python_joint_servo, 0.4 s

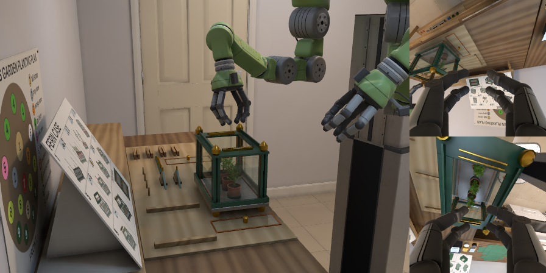R joints -12 -4 84 39 133 154 -46, 517 -34 266, 0 29 -96, -100 0 0, 33, tips 18 -24 147, 18 24 146, -18 24 147, -18 -24 146. L joints 41 -13 80 62 107 -151 -84, 501 353 325, 50 -41 -77, 64 77 0, 32, tips 19 24 146, 18 -24 146, -18 -24 146, -18 24 147. Torso joints 841. Base. Camera 1164 967 550, -46 -84 -27, -88 48 -1
right.servo_j([-0.203, -0.062, 1.470, 0.682, 2.317, 2.695, -0.796])
right.gripper.move(0.033)
right.move_thumb(0.018, -0.024, 0.147)
right.move_index(0.018, 0.024, 0.146)
right.move_middle(-0.018, 0.024, 0.147)
right.move_ring(-0.018, -0.024, 0.146)
left.servo_j([0.721, -0.223, 1.398, 1.087, 1.870, -2.642, -1.465])
left.gripper.move(0.032)
left.move_thumb(0.019, 0.024, 0.146)
left.move_index(0.018, -0.024, 0.146)
left.move_middle(-0.018, -0.024, 0.146)
left.move_ring(-0.018, 0.024, 0.147)
torso.move(0.841)
base.move(0.000, 0.000, 0.000)

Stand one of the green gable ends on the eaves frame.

right.servo_j([-0.104, -0.010, 1.461, 0.616, 2.313, 2.692, -0.873])
right.gripper.move(0.023)
right.move_thumb(0.018, -0.019, 0.147)
right.move_index(0.018, 0.019, 0.146)
right.move_middle(-0.018, 0.019, 0.147)
right.move_ring(-0.018, -0.019, 0.146)
left.servo_j([0.719, -0.223, 1.397, 1.088, 1.868, -2.641, -1.464])
left.move_thumb(0.018, 0.024, 0.146)
left.move_index(0.018, -0.024, 0.147)
left.move_middle(-0.018, -0.024, 0.147)
